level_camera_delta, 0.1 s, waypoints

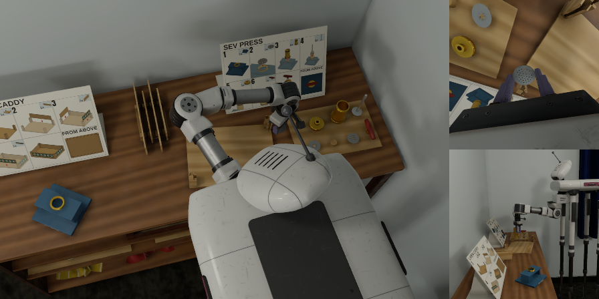R 270 1592 870, 1 100 0, -65 0 -76, 44. Base. Camera 1714, 4 90 44, 100 -4 0

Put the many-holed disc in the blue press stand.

R378488493499487501496 B500500500
